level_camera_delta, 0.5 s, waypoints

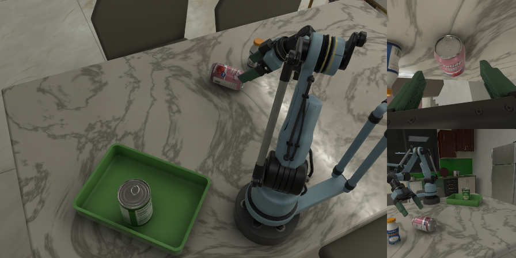R 202 732 818, -58 77 27, -43 0 -91, 94. Camera 829, 3 79 62, 100 -4 0

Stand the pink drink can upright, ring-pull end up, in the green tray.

R437572530500500500500
